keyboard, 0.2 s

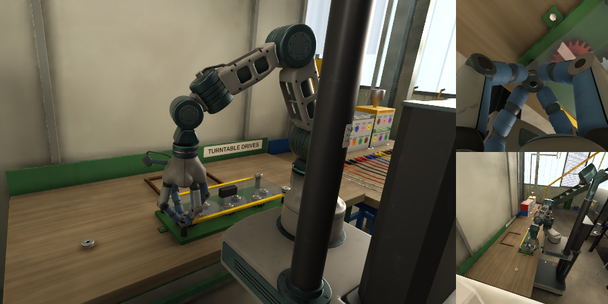R -89 368 630, 0 100 0, 80 0 60, 23, tips 0 -20 154, 21 0 155, 0 22 155, -20 0 155. Base. Camera 443, 2 30 96, 100 -6 0

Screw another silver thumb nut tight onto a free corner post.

> z4 thumb 0 -5 1 index 7 0 2 middle 0 8 2 ring -8 0 2
